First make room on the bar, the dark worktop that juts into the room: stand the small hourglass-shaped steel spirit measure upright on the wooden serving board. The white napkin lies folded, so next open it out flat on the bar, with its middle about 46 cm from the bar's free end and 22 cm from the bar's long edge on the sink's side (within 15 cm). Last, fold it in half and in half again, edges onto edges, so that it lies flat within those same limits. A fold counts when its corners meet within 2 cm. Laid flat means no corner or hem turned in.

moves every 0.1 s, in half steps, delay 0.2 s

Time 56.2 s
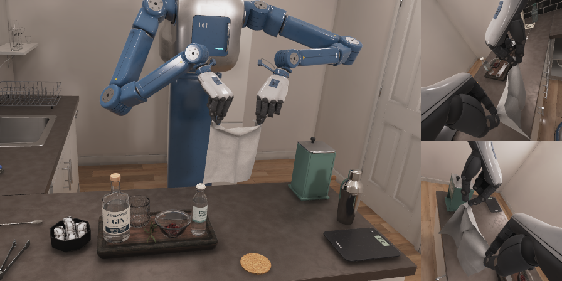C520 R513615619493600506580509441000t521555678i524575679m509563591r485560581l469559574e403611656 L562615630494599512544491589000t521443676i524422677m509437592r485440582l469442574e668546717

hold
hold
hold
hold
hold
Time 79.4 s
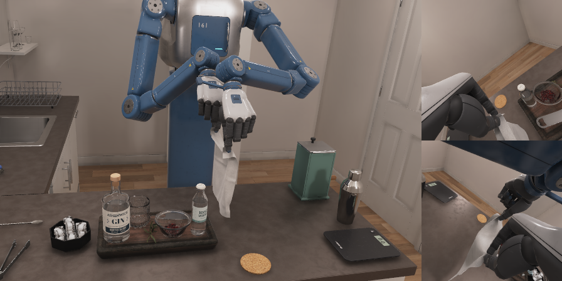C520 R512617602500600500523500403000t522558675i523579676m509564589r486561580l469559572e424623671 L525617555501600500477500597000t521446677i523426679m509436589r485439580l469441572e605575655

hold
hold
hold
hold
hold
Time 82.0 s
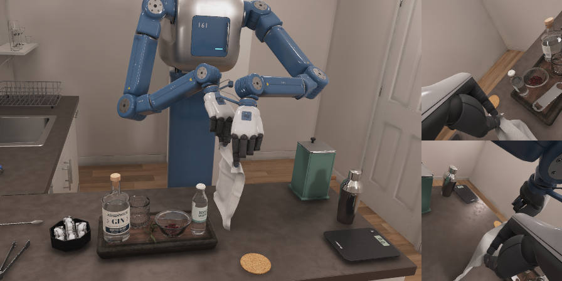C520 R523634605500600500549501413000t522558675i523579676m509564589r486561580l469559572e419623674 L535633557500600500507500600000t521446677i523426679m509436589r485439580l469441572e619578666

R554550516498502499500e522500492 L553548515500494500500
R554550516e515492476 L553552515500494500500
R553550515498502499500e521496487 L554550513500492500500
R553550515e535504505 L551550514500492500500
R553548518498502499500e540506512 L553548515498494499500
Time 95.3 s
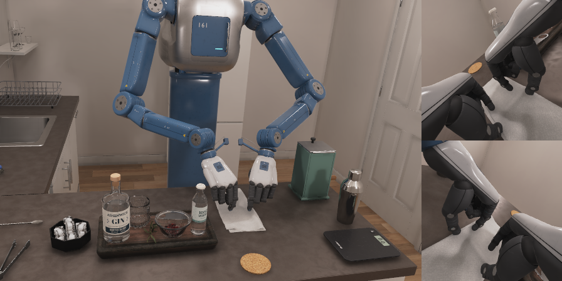C520 R527689579510599508555501416019t521538677i523595679m507562606r486558593l470556585e415619666 L554689584488599502512500599018t521461677i521405679m509438605r486443594l470444585e628598701

R498498499i501500500m499500500
Ri501500500
Ri501500500
R497498503
Rm499500500
R485496509 L494496492500498500500t500497500i500506499
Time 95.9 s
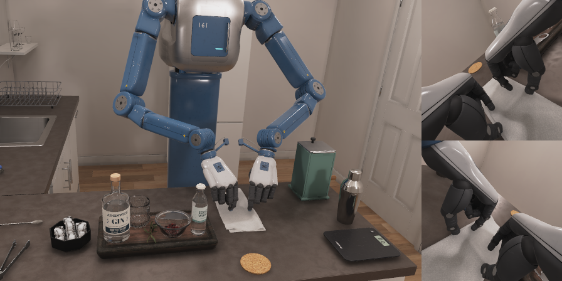C520 R527689579510599507555501416019t521538677i525594678m506562606r486558593l470556585e415619665 L555689584488599502512500599018t521461677i521405679m509438605r486443594l470444585e628598701

R463492519498500499500 L485494474500492497500t500496500i500507499
R438488532 L470492455499486494500t500496500e450514456
R420488540498498499500i500501500m499500500 L456492440499482492500t500499500i500499500e431518443
R419488542 L447492433499480489500t500497499i500503499m500500499r500500499l500500499e416520436
R429492540 L438494431499480489500t500499500i500500501m499500500r500500499l500501500e405520432
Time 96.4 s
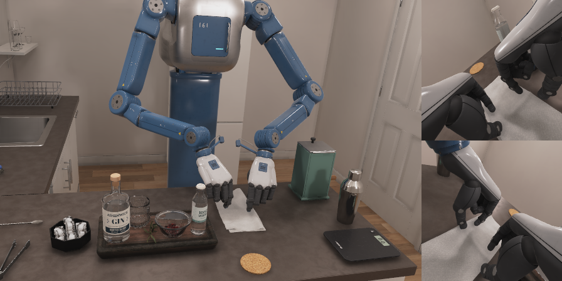C520 R520688583510599506555500416018t521538677i525593678m506562606r486558593l470556585e408619669 L552689579489599501506499600012t521458677i522411678m509438605r486443594l470444585e623600697

R442492535i500501500m499500500 L434498435499482489500t500501500i500499500r500500499l500501500e400514433
R451494532m498500500 L435500441499484489500t500497499i500502499m500500499r500500499l500500499
R463494526i501501500 L444504454498488490500t500500501i500501500m500500501r500500501l500499500
R473498520 L460514473497492495500t500499500i500501500r500500501
R485498511 L479518488t500497499i500503499m500501498r500500498l501499498
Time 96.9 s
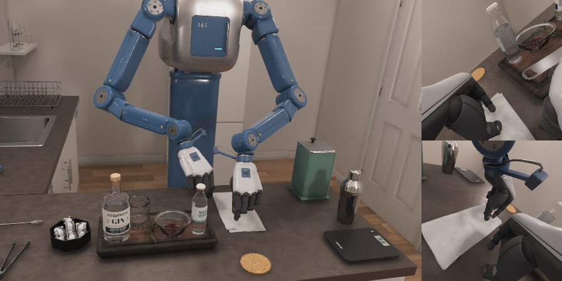C520 R503685592511599506555499417018t521538677i526594678m505562606r486558593l470556585e389616678 L537689561497600501489498599010t521456676i522412677m509438605r486443593l470445584e600604681

Ri500501500m498500500 Lt500499500i499500500m500501500r500500501l501500500
L502498501498500499500m500500501r500500501
Ri501500500
L502498501i500499500
R500498503m498500500 Lm499500500
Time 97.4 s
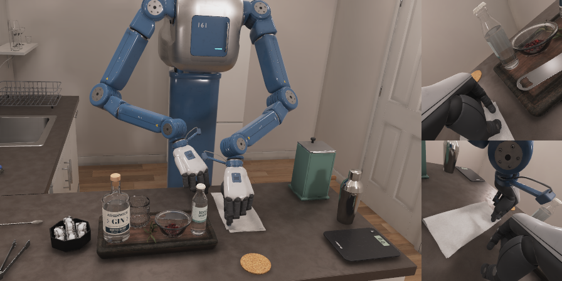C520 R499685594510599506556499417019t521538677i529594678m503562606r486558594l470556585e385615680 L531691557500600500486500599007t521454676i522413678m509439605r486443594l470444584e591605677

L500498503
R501498506
Rm499500500 Li500499500
hold
Li501499500
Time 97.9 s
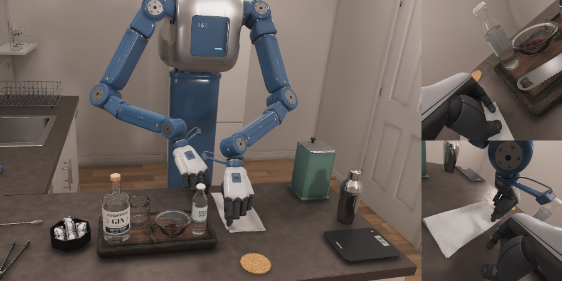C520 R499685594510599506556500417019t521538677i530594678m501562605r486558594l470556585e385615680 L531692557500600500486500599008t521455677i522413678m508438606r486443594l470444584e591605677

Lm499500500
hold
L500500503
Rr499499500 L500502503
L500502503m499500500
L500500503t500497499m500500499r500500499
L502500504t501493498i500504499m501500496r500500496l500500497
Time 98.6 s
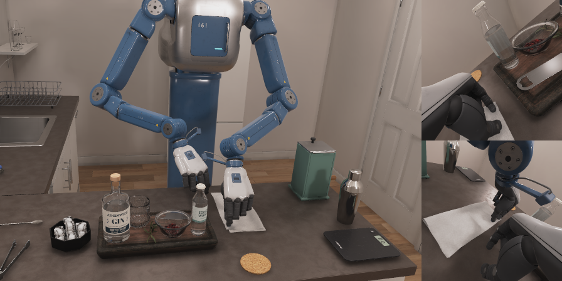C520 R499685595510599506556500417018t521538677i530594678m501562605r486557594l470556585e385615680 L531692557500600500486500599008t521455677i524413677m507438606r486443594l470444584e591605677

Lt501493498m501501495l501500496
Lm501500495r500500496
Li500502500m500500495r500500496l501499496
Li499501500m501500496r500500496
L502498501t500499500m501500496r500499496l500499497
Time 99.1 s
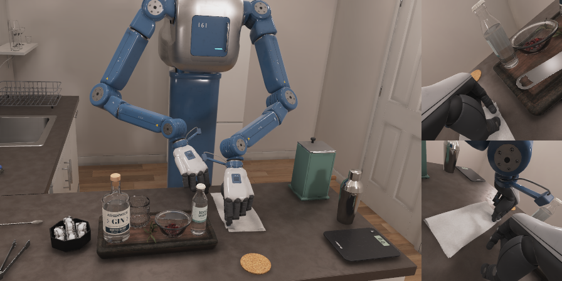C520 R499685595510599506556500417018t521538677i530594678m501562605r485557594l470556585e385615680 L531693557500600500486500599000t522448675i524417677m508438601r486443590l470444581e590605677

L502500501i499499500m501500496r500499496l500499497
L500502503t499501501i499497501m500500496l500499497
Lt499503501r499498498l500499499
Li499496501m500500501r499498501l500500501
Lm500500503r500499503l500501503
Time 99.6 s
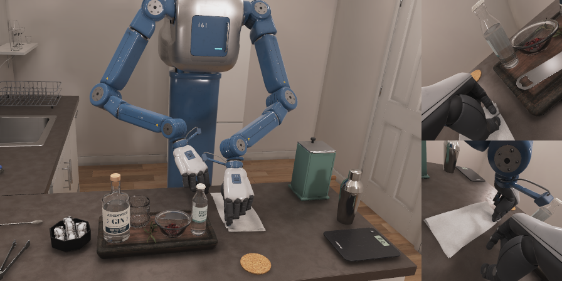C520 R499685595510599506556500417018t521538677i530594678m501562605r485557594l470556585e385615680 L531693557500600500486500599000t522447675i523418676m509437594r486442584l470442575e590605677

Lt500502501m500500504r500500504l501502504
L503504503t500502501i499497501m499500504r500501504
Lm499500504r500501503l501501503
L502504504t500500501i500499500
L501504508t500497500i500502500m500500499r500500499l500499499
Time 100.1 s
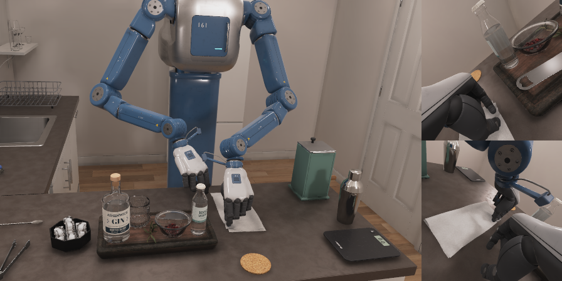C520 R499685595510599506556500417018t521538677i530594678m501562605r485557594l470556585e385615680 L531692556500600500486500599001t522449676i522416677m509438599r486442588l470444580e590605677

L501502511t500497499i500503499m500500496r500499496l501499497
L500502513
L500502513t500499500i500503500m500500496r500499496l501499497
R502496504 L500502513m500500496r499499496l500499497
L501502511m500500496l500499497
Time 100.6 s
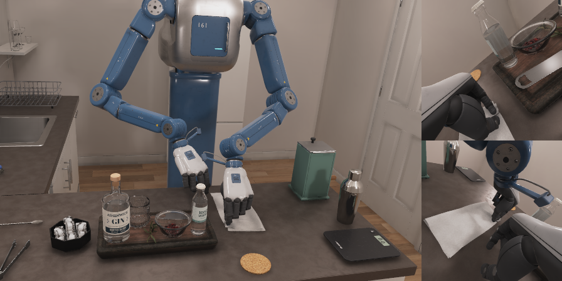C520 R499685595510599506556500417018t521538677i530594678m501562605r485557594l470556585e385615680 L531693558500600500486500599000t522445675i523419676m509438597r486441586l470443578e591606678

Lt500499500i500501500m500499497r499499497l500499498
Lt500498500i500501500
Li500501500
Li500501500
Lt500499500i500502500
hold
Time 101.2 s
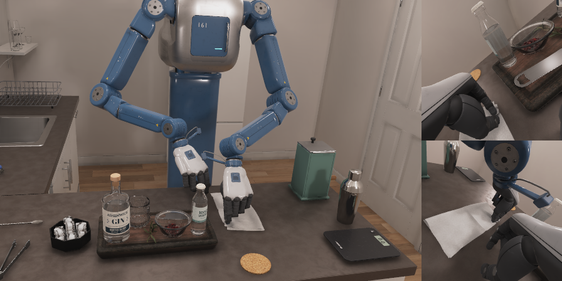C520 R499685595510599506556500417018t521538677i530594678m501562605r485557594l470556585e385615680 L531693559500600500486500599000t522443675i523421677m509437592r485440582l469441574e591606679

Lt500499500
Lt500498499i500502499
L502504507t500499500
L501502508t500504500i500497500m500500503r500501503l501501502
L502502510t500512501i499491501m500499506r500502509l502504505
L502502510t499516501i498487501m500501507r500501507l501502505
L501502511t499515502i498487502r500501504l500501504
L501502511t499512501i498489501m500500503r500500503l500500502
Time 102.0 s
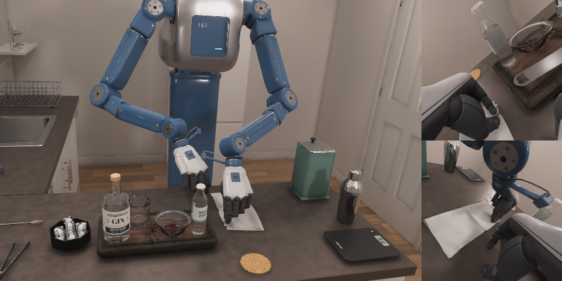C520 R499685595510599506556500417018t521538677i530594678m501562605r485557594l470556585e385615680 L531693560500600500486500599000t522448675i523418677m509436596r486442587l470444578e592606679

L501502508t500509501i498491501m500500503r500500503l500500502
L501502508m500500503r500500503l501500502
R502498501 L500502510i499494501m499500503r500500503l501500503
L501502511t501501501i500497501m499501504
Lt501494499i501504499m500501500r500500499l501500500
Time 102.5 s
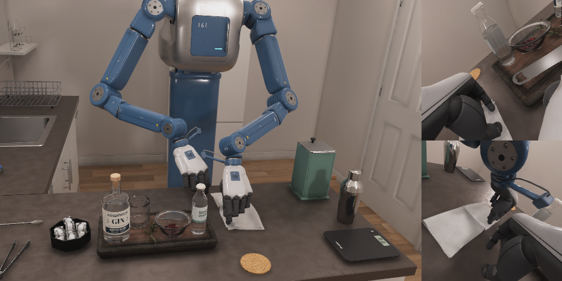C520 R499685595510599506556500417018t521538677i530594678m501562605r485557594l470556585e385615680 L530692561500600500486500599017t521460676i521408678m509437602r486442592l469444582e592607680

L502504507t501492499i501506499m500500495r500500496l501499496
Lm500500495
Lm500500495r500500496l501499496
Li500501500m500500496r500500496l500499497
Lt500499500i500501500m500500496r500499496l500499497
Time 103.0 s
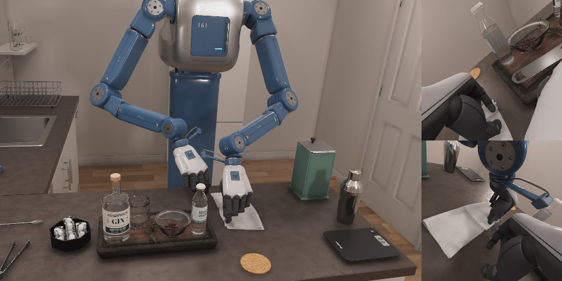C520 R499685595510599506556500417018t521538677i530594678m501562605r485557594l470556585e385615680 L531693562500600500486500599008t522454675i523412677m509437600r486442590l470444580e593607681

L501502506498500499500m500500496r500499496l500499497
L501502506496500499500m500500496r500499496l500499497
L501504506493500499500t499501500i499499500m500500499r500499498l500500499
L501504506493500499500t500502501i499498501m500500502r500499501l501501501
L502506507493500499500m500501504r500500503l501501503
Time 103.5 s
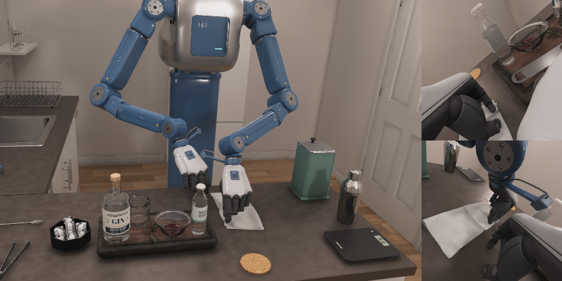C520 R499685595510599506556500417018t521538677i530594678m501562605r485557594l470556585e385615680 L530692562500600498486502599006t522453675i523413677m509437593r486441584l469442575e593608682

Lt500503501i499498500m500501504r500501504l501501504
L502506504m500500504r500501504l500501504
L503506503t500503501m500500504
Li500501500m500500504r500501502l500500502
Lr500501502l501500502
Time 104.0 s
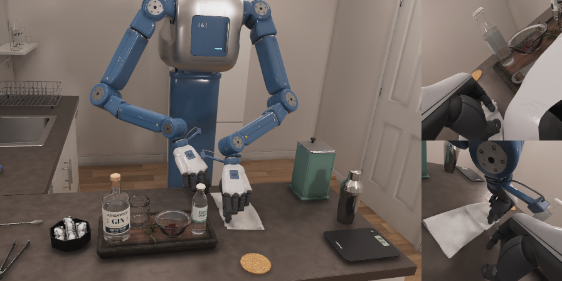C520 R499685595510599506556500417018t521538677i530594678m501562605r485557594l470556585e385615680 L530692563501600495486505599007t521453675i522410677m509438598r486442588l470444580e593609684

Li500501501
Lt501500500i500503500
L504504501t501496500i501507499m500499497r499499497l500499497
L504504498500500500500t501496499i501507498m500500495r500500496
L504502495t501496500r500500496l501499497
L504502495500500500500t500497499i500503499m500500496r500499496l501499497
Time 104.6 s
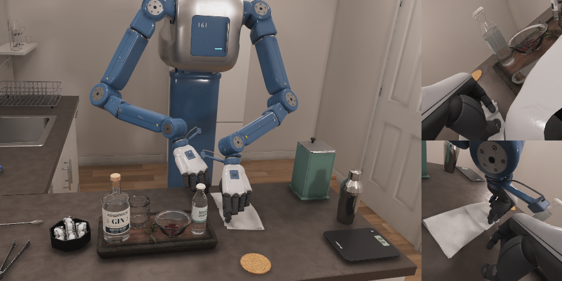C520 R499685595510599506556500417018t521538677i530594678m501562605r485557594l470556585e385615680 L530692562501600495486505599003t522451675i522414677m509438600r486442589l470443580e593609684

L504502495t500498500i500501500m500500496r500499496l501499497
L503500497501500498500m500500496r500499496l500499497
L503500497m500500496r500499496l500499497
L503500497500500500500t500499500i500501500m500499496r499499497l500499497
L503502500r499499497l500499497
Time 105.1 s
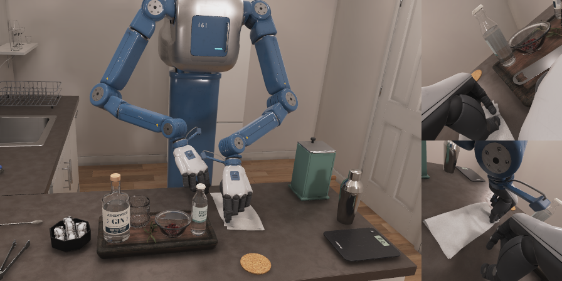C520 R499685595510599506556500417018t521538677i530594678m501562605r485557594l470556585e385615680 L531693561501600496486504599000t522447675i523419676m510438593r486442583l470442575e592608682

L502502501m499498498r499498498
Lt500499500i500501500
Lr500498499
hold
Lt500499500i500501500
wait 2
R489498507 L502496504t500499500i500502500
R475498511500502500500 L502490504
R466500513 L502486501t500499500
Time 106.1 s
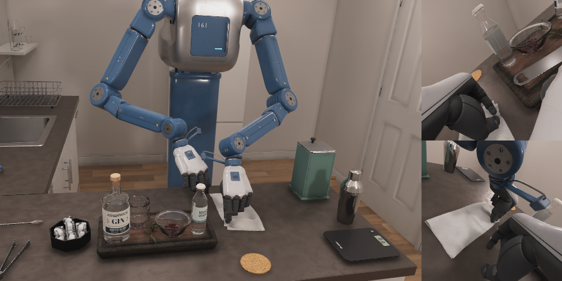C520 R499685595510599506556500417018t521538677i530594678m501562605r485557594l470556585e385615680 L531693560501600496486504599000t522445674i523420676m509436589r486439579l469440572e592608681

R467498515 L502480501t500499500i500502499
R466498516 L506472502t500499500
R464498515 L512462502t500499500
R466500513 L516458500t499505502i499494502m500502516r500504515l501504513
R480500509 L512472502t499502502i499497502
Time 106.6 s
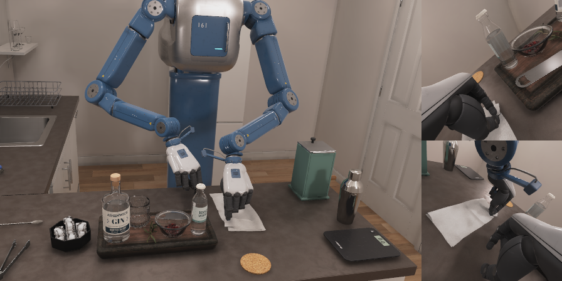C520 R491685598510599506555499416018t521538677i530594678m501562605r485557594l470556585e378612684 L531689560501600496486504599000t522444674i523422676m509436589r486439579l469440572e594607682

R493498505 Lt499500502
Lt500497501i500503501
Lt500495500i500504500m500500501
Lt500501500i500501500
L497502500500498500500t500507500i500496500
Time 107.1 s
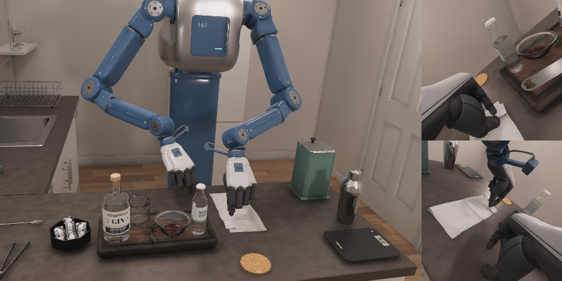C520 R486685599510599506555500416018t521538677i530594678m501562605r485557594l470556585e374610686 L533683560501600496486504599000t521445677i523419678m509438605r486443594l470445585e596606682

L494512495502496501500t500511500i499491500
L491518492502496501500t500512500i499489500
L492518491503496500500
L497518495t500505500
L498516499500498500500
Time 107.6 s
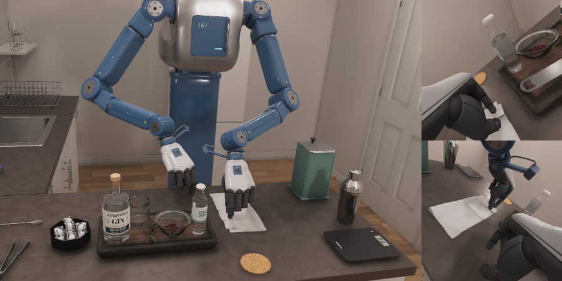C520 R486685599510599506555500416018t521538677i530594678m501562605r485557594l470556585e374610686 L532686559500600498484502599006t521453677i522414678m509438605r486443594l470445585e593607680

L502516501
L500514503
L502510504
hold
hold
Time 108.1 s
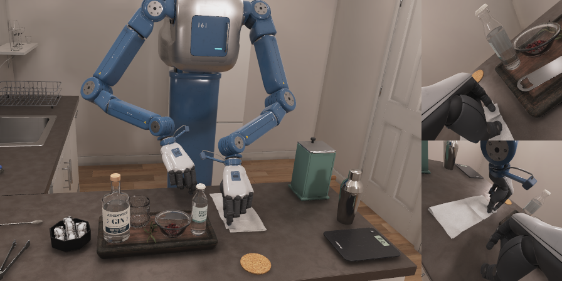C520 R486685599510599506555500416018t521538677i530594678m501562605r485557594l470556585e374610686 L531691558500600499482501598012t521458677i522410678m509438605r486443594l470445585e589607679

hold
L500500503
hold
L500502503
L503504503
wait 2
Lt501498500i499500500
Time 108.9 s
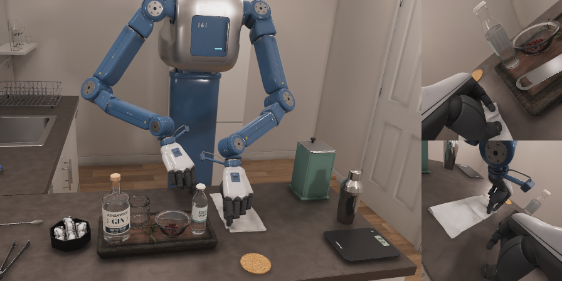C520 R486685599510599506555500416018t521538677i530594678m501562605r485557594l470556585e374610685 L531692558500600499482501598012t521458677i522410678m509438605r486443594l470445585e589607679

L502502504t501495500i500504500
L502502507t500494500i500505500
L501502508t500495500
L500502510t500496500i501505500
L500504510t500496500i500505500
L502502510t500496500i500505500
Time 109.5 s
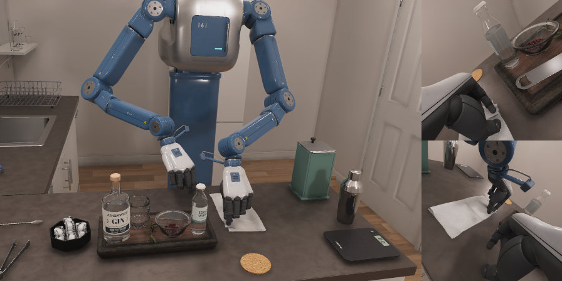C520 R486685599510599506555500416018t521538677i530594678m501562605r485557594l470556585e374610685 L531692558500600499482501598004t521452677i522415678m509438605r486443594l470445585e589608680

L502502510t501496500i501505500
L502504510t501496500i501505500
Lt501496500i501506500
Li500506500
Lt500497500i500506499
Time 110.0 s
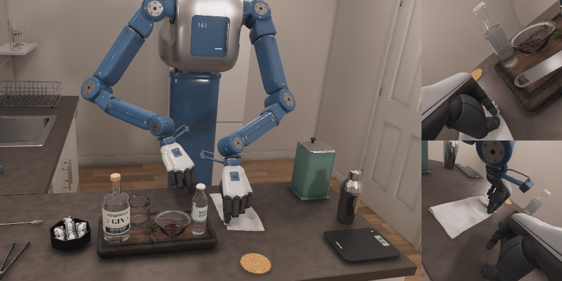C520 R486685599510599506555500416018t521538677i530594678m501562605r485557594l470556585e374610685 L530692560500600498482502598000t521445676i523422679m509438605r486443594l470445585e590608681

L503502503t500496500i501507498
Lt500495500i500503499
Lt501496499i501507498r500500499l500500499
Lt501492497i502511497m500500496r500500496l500499497
Lt501490497i502514496m500501495l501499496
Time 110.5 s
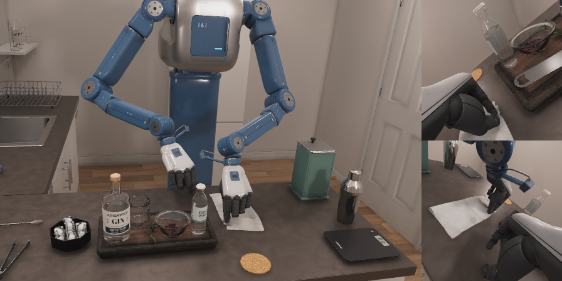C520 R485685599510599506555500416018t521538677i530594678m501562605r485557594l470556585e374610685 L530692560500600499482501598000t521444677i523423679m509438605r486443594l470445585e590608681

Lt501490497r500500496l501499496
Lm500500495r500500496l501499496
L502498501t501489497i502513496m500500495r500500496
L503492503r500499496l501499497
L506482505m500500496r500499496l500499497
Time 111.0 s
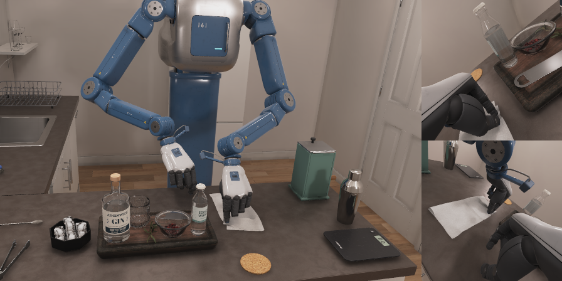C520 R486685599510599506555500416018t521538677i530594678m501562605r485557594l470556585e374610685 L530692560500600499482501598000t521445677i523425679m509438599r486443588l470443579e590608681

L511472506t501488496m500500496r500499496l500499497
L513464503m500500496r500499496l500499497
L514462501m500499496l500499497
L514462501r499499497
L509474502m500498498r499498498
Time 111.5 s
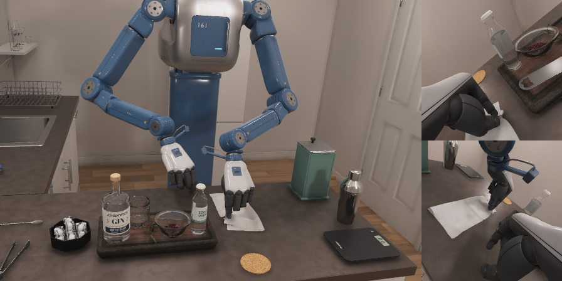C520 R486685599510599506555500416018t521538677i530594678m501562605r485557594l470556585e374610686 L532686560500600498482502598000t521445677i523426679m509439592r486442582l470441574e592608682

Ll500500499
Lm500499499r500498499
hold
hold
Rr499500500
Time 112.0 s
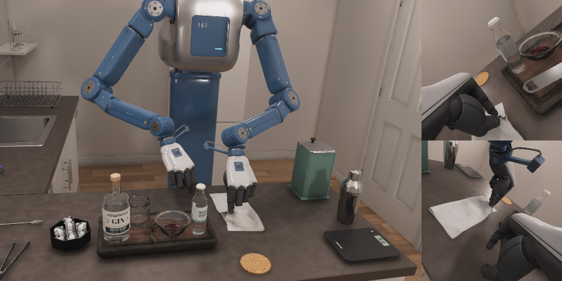C520 R485685599510599506555500416018t521538677i530594678m501562605r485557594l470556585e374610686 L533682560500600498482502598000t521445677i523426679m509436589r486439579l469441572e595607682

L502498504497500500500
L503498505490500500500
L502500507481500498500
L500502510473500496500e505518532
L498502512467500493500e503522541
L500504513464500494500e496528546
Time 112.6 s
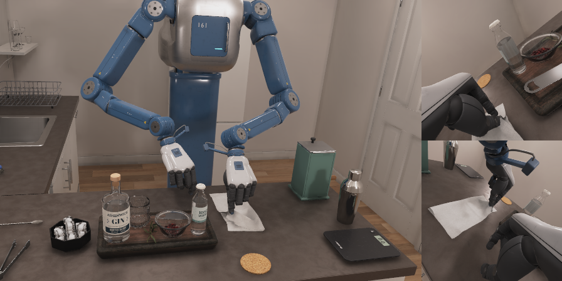C520 R486685599510599506555500416018t521538677i530594678m501561605r484557594l469556585e374610686 L534682560502599489482511598000t521445677i523426679m509436589r486439579l469441572e596609685

L500504513461500494500e491530549
L500506510461498494500
L500506510461500494500
L500506510462500492500
L500506510464500494500
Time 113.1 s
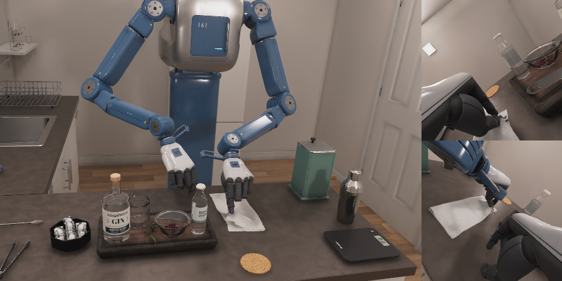C520 R486685599510599506555500416018t521538677i530594678m501561605r484557594l469556585e374610685 L534683561508590458483543589000t521445677i523426679m509436589r486439579l469441572e595616698

L498506509467500496500
L501504508474500497500
Rr501500500 L501502506484500497500
hold
hold
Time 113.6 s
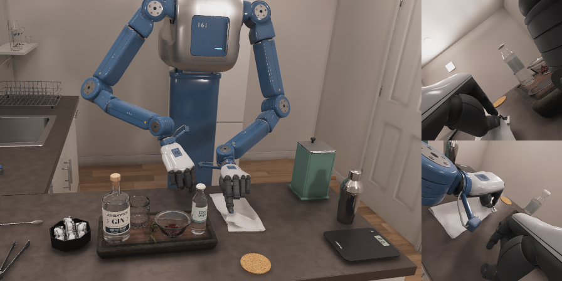C520 R486685599510599506555500416018t521538677i530594678m501561605r484557594l469556585e374610685 L533684561512575435487566574000t521446677i523426679m509436589r486439579l469441572e590621706

hold
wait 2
L502504504
L502512504
L501516508e494500492
L500512510e497500495
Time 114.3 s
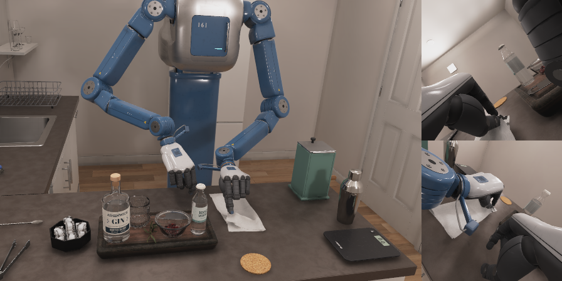C520 R486685599510599506555500416018t521538677i530594678m501562605r485557594l470556585e374610685 L533685561512574434487567573000t521446677i523426679m509436589r486439579l469441572e589621707

L500510513e497500497
L501510514
L503510515
L501508514
hold
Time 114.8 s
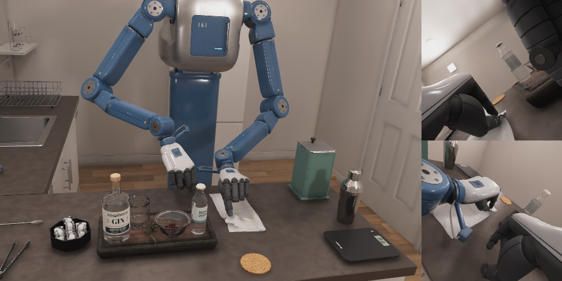C520 R486685599510599506555500416018t521538677i530594678m501562605r485557594l470556585e374610685 L533689564512574434487567573000t521446677i523426679m509436589r486439579l469441572e589621707

hold
L502498501
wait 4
L503496503
hold
hold
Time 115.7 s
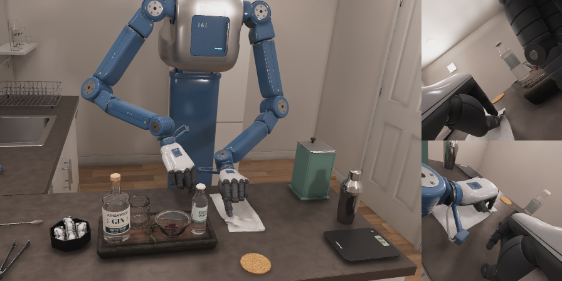C520 R486685599510599506555500416018t521538677i530594678m501562605r485557594l470556585e374610685 L533690565512574434487567573000t521446677i523426679m509436589r486439579l469441572e589622708

hold
L503498503506498502500
L502498501513498503500
L501496498522500502500
L501496498526500503500
L503496500529500506500
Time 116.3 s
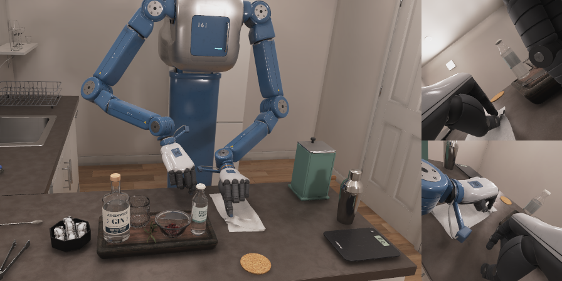C520 R486685599510599506555500416018t521538677i530594678m501562605r485557594l470556585e374610685 L533690565511578438485563576000t521446677i523426679m509436589r486439579l469441572e589622708

Rr499500500 L503498500529500506500
L501498498529502506500e515482463
L501498498527502504500
L503498500525500505500
L502498501517500504500
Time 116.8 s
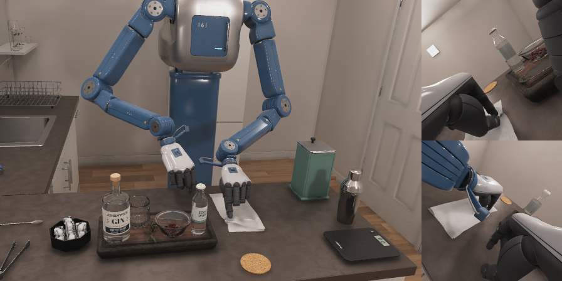C520 R486685599510599506555500416018t521538677i530594678m501561605r485557594l470556585e374610685 L533691565508591459483541590000t521445677i523426679m509436589r486439579l469441572e592619703

L502498501510500503500
L502498504504500501500
hold
hold
L504498501507500501500
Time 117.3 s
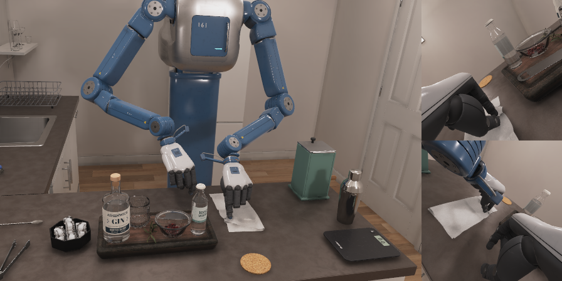C520 R486685599510599506555500416018t521538677i530594678m501561605r484557594l469556585e374610685 L533691565505596472482528594000t521445677i523426679m509436589r486439579l469441572e593617698

L503498503514500501500
L505498504519500502500
L503498505522502505500
L505496504520502504500
L505496504516500503500e504482470
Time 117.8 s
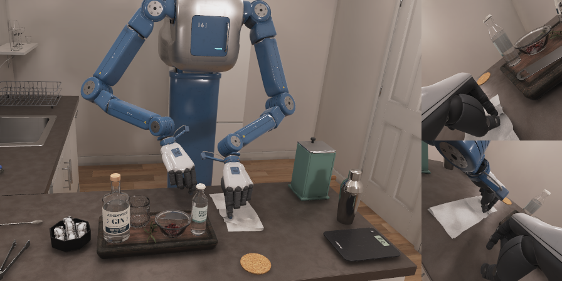C520 R486685599510599506555500416018t521538677i530594678m501561605r484557594l469556585e374610685 L533691566504598481482520596000t521445677i523426679m509436589r486439579l469441572e594615695

Rr501500500 L502496504510500503500
L502496504504500501500
hold
hold
hold
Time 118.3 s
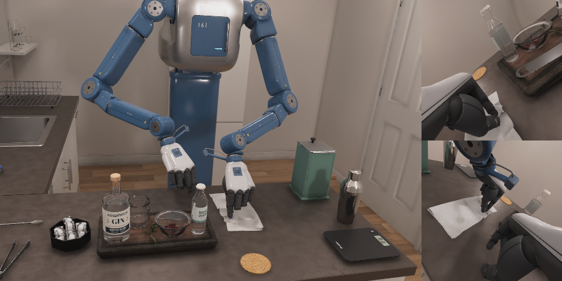C520 R486685599510599506555500416018t521538677i530594678m501562605r485557594l470556585e374610686 L534691567501600493482507598000t521445677i523426679m509436589r486439579l469441572e595612691

L502498501t501489497i502511497
Lt501498498i500500499m500501505r500501502l501502503
Lt501512499i499485500m500501508r500503509l501502504
Lt500520500i498478500m500503510r500502508l501502508
Lt500520501i498477501m500500505r500502511l500502506
